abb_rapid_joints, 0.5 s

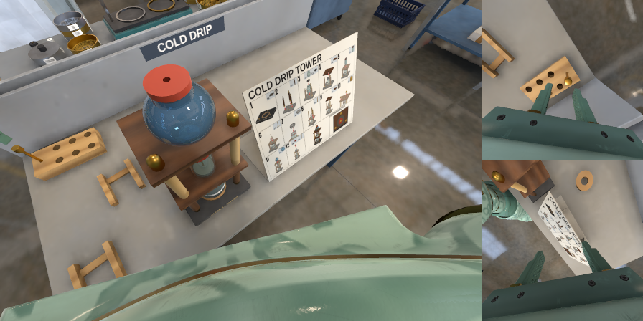R joints 134 40 -98 86 -114 134 -94, 501 -234 1182, 0 0 -100, 100 4 0, 72. L joints 103 54 -108 54 -110 94 -57, 568 527 901, 0 4 -100, 47 88 4, 40. Torso joints 280. Base. Camera 152 -15 1296, 45 -11 -89, -24 -97 0
T_ROB_R: MoveAbsJ [134.0,39.7,-98.1,85.9,-114.4,134.1,-94.0], vmax, fine, tool0;
T_ROB_R: g_MoveTo 72.5;
T_ROB_L: MoveAbsJ [103.2,54.5,-108.5,54.0,-109.7,93.8,-57.2], vmax, fine, tool0;
T_ROB_L: g_MoveTo 40.0;
Set_torso [280.4];
Set_base [0.0,0.0,0.0];

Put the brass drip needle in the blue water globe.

T_ROB_R: MoveAbsJ [134.0,39.7,-98.2,85.8,-114.3,134.2,-94.0], vmax, fine, tool0;
T_ROB_L: MoveAbsJ [97.1,51.0,-106.7,44.8,-106.5,88.9,-61.3], vmax, fine, tool0;
